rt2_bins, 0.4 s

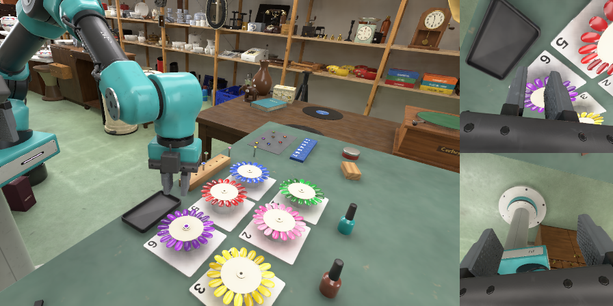R 503 -255 223, 0 0 -100, 0 -100 0, 94. L 727 -77 81, 1 -5 -100, 99 11 1, 25. Camera 890 -495 401, -12 88 -47, 98 17 7

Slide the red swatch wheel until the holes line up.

0 128 128 128 128 128 128 0 97 181 126 114 128 161 188
